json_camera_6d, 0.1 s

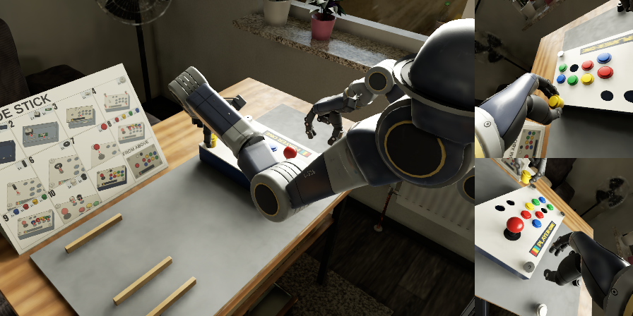R 225 -57 1060, -3 79 62, -78 -40 48, 39, tips 15 19 124, 24 73 126, 6 74 125, -10 40 66, -21 39 59. L -70 -49 1038, -2 79 62, -18 60 -78, 23, tips 15 -29 124, 24 -67 125, 6 -66 125, -10 -42 56, -22 -42 51. Base. Camera 715, 2 -78 -62
{"right": {"position": [0.225, -0.057, 1.060], "rotation": [-0.624, 0.469, -0.625, -0.781, -0.402, 0.478], "gripper": 0.039, "thumb": [0.015, 0.019, 0.124], "index": [0.024, 0.073, 0.126], "middle": [0.006, 0.074, 0.125], "ring": [-0.010, 0.040, 0.066], "little": [-0.021, 0.039, 0.059]}, "left": {"position": [-0.070, -0.049, 1.038], "rotation": [0.984, 0.129, -0.125, -0.178, 0.604, -0.777], "gripper": 0.023, "thumb": [0.015, -0.029, 0.124], "index": [0.024, -0.067, 0.125], "middle": [0.006, -0.066, 0.125], "ring": [-0.010, -0.042, 0.056], "little": [-0.022, -0.042, 0.051]}, "base": [0.000, 0.000, 0.000]}

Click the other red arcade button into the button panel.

{"right": {"position": [0.272, -0.048, 1.059], "rotation": [-0.544, 0.516, -0.662, -0.839, -0.348, 0.418], "gripper": 0.039, "thumb": [0.015, 0.019, 0.124], "index": [0.024, 0.073, 0.126], "middle": [0.006, 0.074, 0.125], "ring": [-0.010, 0.041, 0.065], "little": [-0.020, 0.039, 0.059]}, "left": {"position": [-0.027, -0.071, 1.060], "rotation": [0.974, 0.157, -0.161, -0.224, 0.602, -0.767], "gripper": 0.008, "thumb": [0.016, -0.037, 0.122], "index": [0.023, -0.063, 0.124], "middle": [0.006, -0.062, 0.123], "ring": [-0.010, -0.042, 0.057], "little": [-0.021, -0.041, 0.051]}, "base": [0.000, 0.000, 0.000]}
